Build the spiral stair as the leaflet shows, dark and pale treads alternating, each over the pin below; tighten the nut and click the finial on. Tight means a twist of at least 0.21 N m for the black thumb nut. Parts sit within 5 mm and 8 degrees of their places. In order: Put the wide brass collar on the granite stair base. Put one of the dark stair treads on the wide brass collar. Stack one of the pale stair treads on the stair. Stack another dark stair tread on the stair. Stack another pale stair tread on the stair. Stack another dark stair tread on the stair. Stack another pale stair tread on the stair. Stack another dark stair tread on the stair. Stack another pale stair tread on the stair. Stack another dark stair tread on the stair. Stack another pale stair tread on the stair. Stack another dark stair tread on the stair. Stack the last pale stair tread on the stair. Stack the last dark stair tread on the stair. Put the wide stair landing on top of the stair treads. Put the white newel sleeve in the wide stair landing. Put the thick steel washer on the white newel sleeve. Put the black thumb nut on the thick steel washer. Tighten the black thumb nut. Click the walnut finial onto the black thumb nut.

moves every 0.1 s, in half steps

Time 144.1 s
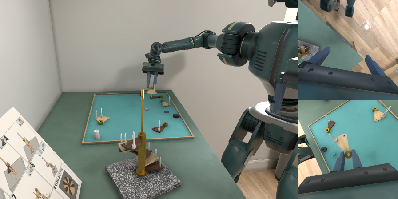C522 R505595526488583445402500520022e584538569 L590556361499600500564500423110e653524327

R494454403490500502500e483502498
R493452401490502502500e474502496
R493452401492502501500
R493454401493500502500
R493454401494502500500
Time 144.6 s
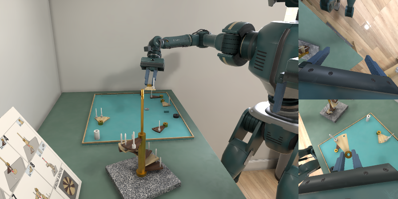C522 R503581496487578439402500521022e576537568 L590556361499600500564500423110e653524327

R494454403
R494454403497502500500e439492485
R493454404499502502500e433498477
R493454404500504500500
R493454404503504500500
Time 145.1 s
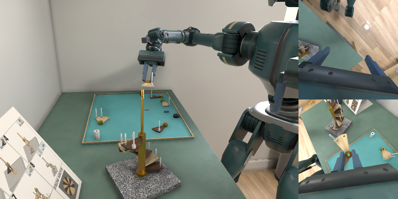C522 R501569469485578439403500524022e557534562 L590556361499600500564500423110e653524327

R493456404504504498500
R493454404506504500500
R494454405506506500500
R494454405507506498500
R494454405507504498500
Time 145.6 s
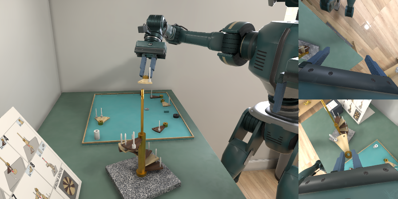C522 R499556442484582445404500528022e533530544 L590556361499600500564500423110e653524327

R493456404507504498500
R493458404507504498500
R494460403507504498500
R495464401507506498500
R492472398e471464393
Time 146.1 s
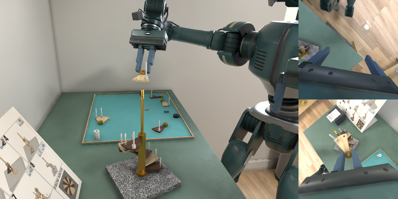C522 R497546415484586451405500532022e517523516 L590556361499600500564500423110e653524327

R494482397503504500500
R493488394
R494496397500502500500
R493502413500502500500
R494504434
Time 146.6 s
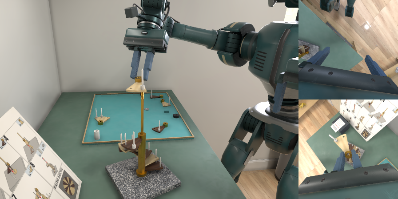C522 R496544389483587453406500534022e514517488 L590556361499600500564500423110e653524327

R496504465
R498502490
R500500500
hold
R502500501500502500500
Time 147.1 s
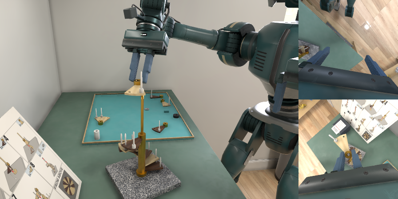C522 R496545386483587453406500534022e515517483 L590556361499600500564500423110e653524327

R507502514499504502500
R510502525499504502500
R509504526497506500500
R509508521
R506510511500502500500
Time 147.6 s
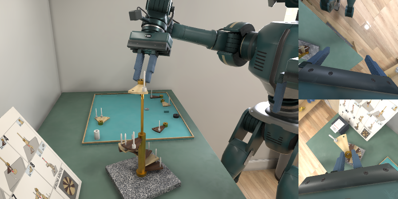C522 R498546391480586452408500538022e514518490 L590556361499600500564500423110e653524327

R502510504
R500510500
R500510500
R500510500
R500510500
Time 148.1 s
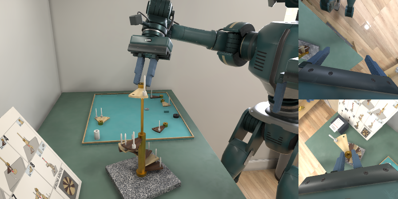C522 R498549392480586453408500538022e514519490 L590556361499600500564500423110e653524327

R500514500
R500520500
R499530502
R499538502
R499554502
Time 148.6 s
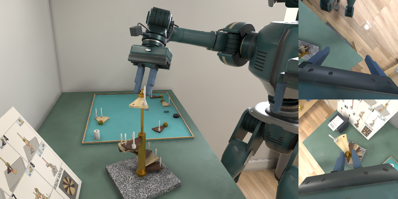C522 R498556391480586452408500538022e513522491 L591556361499600500564500423110e653524327

R499566502
R497568500
R497560500e499516504
R499546502
R499532502
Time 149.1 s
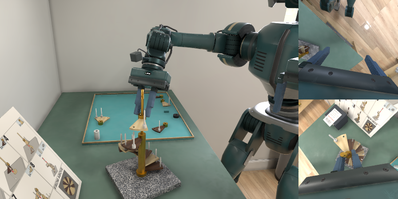C522 R498572391480586452408500538022e513528492 L590556361499600500564500423110e653524327

R497526500
R497526500
R497534500
R497540500
R497536500
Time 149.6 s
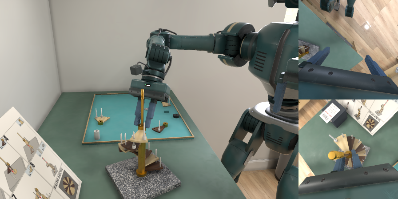C522 R498581391481586453408500538022e513532492 L590556361499600500564500423110e653524327

R497526500
R497514500
R497506500
hold
hold
R497502500500502500515
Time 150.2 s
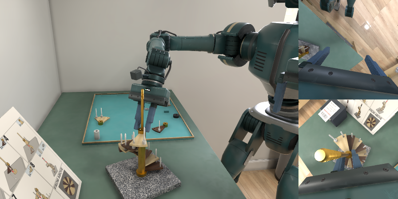C522 R498583391480586452408500538022e513533492 L591556361499600500564500423110e653524327

R497502500500502500513
R499502502500500500500
hold
hold
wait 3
R500498497
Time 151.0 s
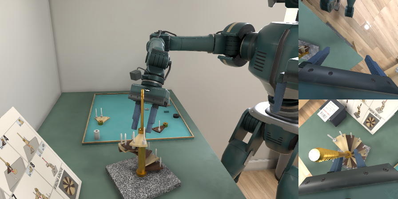C522 R498584392480586452408500539035e513533493 L590556361499600500564500423110e653524327

hold
hold
hold
R505474515500498500500
R512448532500496500500
R515432553500494500500
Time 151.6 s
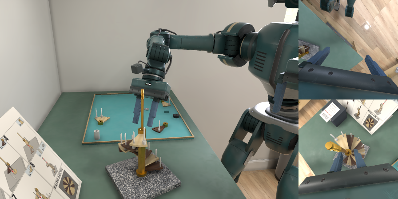C522 R499578395481586452407500537035e513531496 L590556361499600500564500423110e653524327

R514434570500492500500
R504456585500490500500
R496482597501490498500
R486508602501492498500
R483528599501492498500
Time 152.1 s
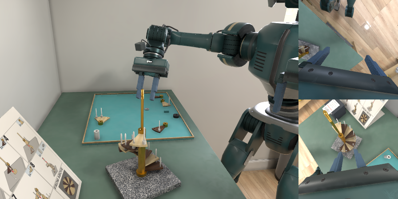C522 R499569418484586451405500530035e518530519 L590556361499600500564501423110e653524327

R489538599501494498500
R500540598503494500500
R513542595
R520542594500496500500
R530544591500496500500
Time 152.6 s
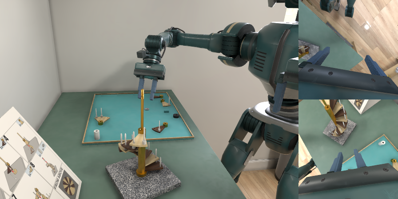C522 R500579445487586451403500525035e532533543 L590556361499600500564501423110e653524327

R537544589501496498500
R539544586
R542544586501498498500e581494559
R546544584e588496554 Le501502498
R547544583500498500500
